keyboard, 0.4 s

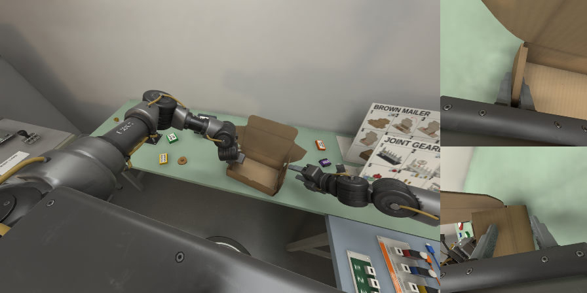R 324 564 311, -34 67 66, 65 68 -34, 57. L 83 636 439, 24 86 46, 88 1 -48, 9. Base. Camera 663, 0 78 63, 100 0 0

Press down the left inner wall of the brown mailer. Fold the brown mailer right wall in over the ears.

R> a37 f12 w21 k1 l2 z5 L> x9
